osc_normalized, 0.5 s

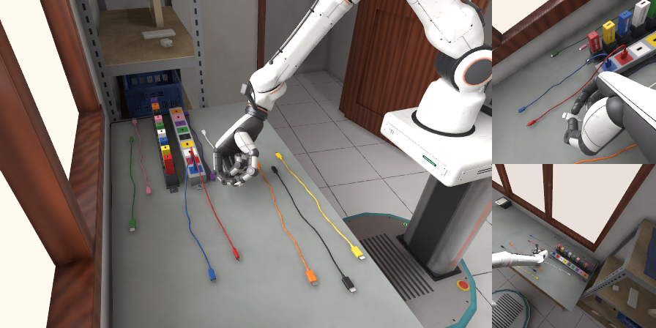R 692 -9 70, 9 81 -58, 73 -45 -51, 1, tips 24 49 156, 26 80 158, 9 64 89, -14 61 79, -31 59 72. Base. Camera 881 637 651, -25 -76 -61, -95 31 0

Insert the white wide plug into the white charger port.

[-0.017, -0.069, 0.081, 0.318, 0.043, -0.459, 0.99, 0.000, 0.000, 0.000, 0.000, 0.000, 0.000, 0.000, 0.000, 0.000, 0.000, 0.000, 0.000, 0.000, 0.000, 0.000, 0.000, 0.000, 0.000]
